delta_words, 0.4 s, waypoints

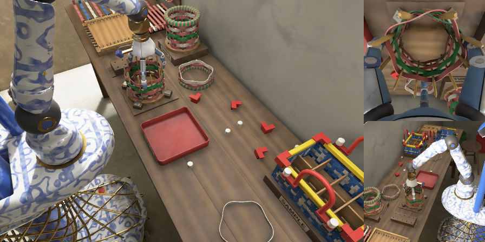R -145 643 783, 2 100 1, 3 -1 100, 142, tips 0 -89 143, 77 45 143, -56 32 146. Base. Camera 757, -1 77 63, 100 1 0

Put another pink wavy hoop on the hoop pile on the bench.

R left 1 close 21t500547508i451472507m546474490 B500500500
